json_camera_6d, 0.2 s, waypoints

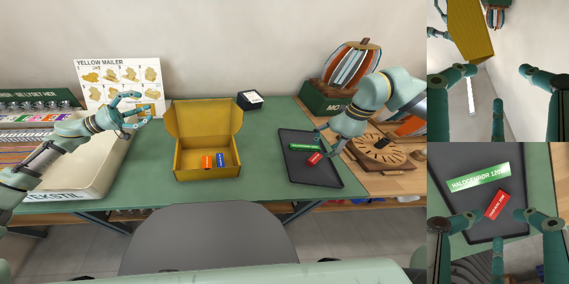R 425 19 534, 0 67 74, 63 57 -53, 52, tips 0 -34 146, 29 17 147, -29 17 146. L -243 -123 501, 91 -38 14, -24 -22 94, 70, tips 0 43 147, 37 -21 147, -37 -21 146. Base. Camera 1330, 0 -67 -74
{"right": {"position": [0.425, 0.019, 0.534], "rotation": [0.779, -0.465, 0.421, 0.627, 0.575, -0.525], "gripper": 0.052, "thumb": [0.000, -0.034, 0.146], "index": [0.029, 0.017, 0.147], "middle": [-0.029, 0.017, 0.146]}, "left": {"position": [-0.243, -0.123, 0.501], "rotation": [0.332, 0.896, 0.296, -0.240, -0.223, 0.945], "gripper": 0.070, "thumb": [0.000, 0.043, 0.147], "index": [0.037, -0.021, 0.147], "middle": [-0.037, -0.021, 0.146]}, "base": [0.000, 0.000, 0.000]}

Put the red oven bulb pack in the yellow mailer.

{"right": {"position": [0.425, 0.028, 0.541], "rotation": [0.784, -0.459, 0.417, 0.621, 0.578, -0.530], "gripper": 0.055, "thumb": [0.000, -0.036, 0.146], "index": [0.031, 0.018, 0.147], "middle": [-0.031, 0.018, 0.146]}, "left": {"position": [-0.243, -0.123, 0.501], "rotation": [0.332, 0.896, 0.296, -0.240, -0.223, 0.945], "gripper": 0.070, "thumb": [0.000, 0.043, 0.147], "index": [0.037, -0.020, 0.146], "middle": [-0.037, -0.021, 0.146]}, "base": [0.000, 0.000, 0.000]}
